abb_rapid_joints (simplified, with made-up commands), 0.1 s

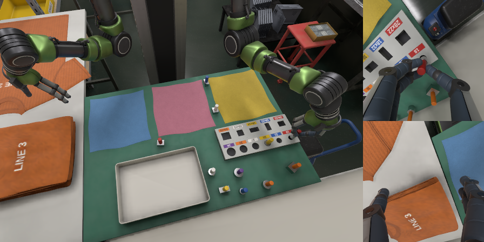R joints 47 -7 134 -36 -104 -133, 258 -497 149, 0 0 -100, 34 94 0, 126, tips 0 -75 146, 12 74 147, -12 74 147. L joints 16 18 91 -19 -76 -151, 591 403 77, -4 -2 -100, 68 73 -4, 3, tips 0 11 145, 12 -10 146, -12 -7 146. Torso joints 630. Base. Camera 758 -100 707, -45 11 -89, 23 97 0
T_ROB_R: MoveAbsJ [46.5,-6.7,134.0,-36.1,-103.6,-132.6], v10, fine, tool0;
T_ROB_R: g_MoveTo 126.1;
T_ROB_R: Set_thumb [0.0,-74.9,145.6];
T_ROB_R: Set_index [11.5,73.6,146.7];
T_ROB_R: Set_middle [-11.5,73.6,146.7];
T_ROB_L: MoveAbsJ [16.1,18.0,91.1,-19.3,-76.5,-150.6], v10, fine, tool0;
T_ROB_L: g_MoveTo 2.5;
T_ROB_L: Set_thumb [0.0,11.0,144.5];
T_ROB_L: Set_index [11.5,-10.4,146.4];
T_ROB_L: Set_middle [-11.5,-6.9,146.3];
Set_torso [630.5];
Set_base [0.0,0.0,0.0];

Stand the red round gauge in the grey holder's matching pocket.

T_ROB_L: MoveAbsJ [16.4,19.1,89.6,-18.2,-77.5,-151.0], v60, fine, tool0;
T_ROB_L: g_MoveTo 0.0;
T_ROB_L: Set_thumb [0.0,2.5,140.2];
T_ROB_L: Set_index [11.5,-1.8,142.7];
T_ROB_L: Set_middle [-11.5,0.0,143.3];
Set_base [0.1,-0.1,0.0];
